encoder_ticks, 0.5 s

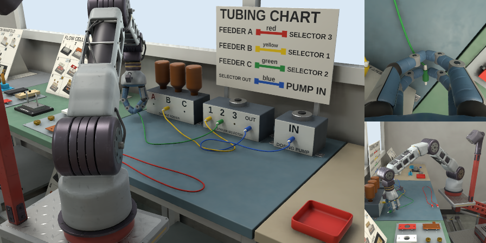R joints -28 49 68 1 74 -86, 859 304 45, -18 -8 -98, -41 91 0, 0, tips 18 -4 145, 18 6 145, -18 11 144, -18 -11 144. Torso joints 405. Base. Camera -270 -540 512, 82 46 -35, 48 -88 -3
1733,2610,2826,2054,2885,1065,0,18,-4,145,18,6,145,-18,11,144,-18,-11,144,405,0,0,2048

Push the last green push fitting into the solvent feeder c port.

1766,2536,2907,2058,2877,1081,0,18,21,129,18,-28,122,-18,-21,125,-18,21,125,405,0,0,2048
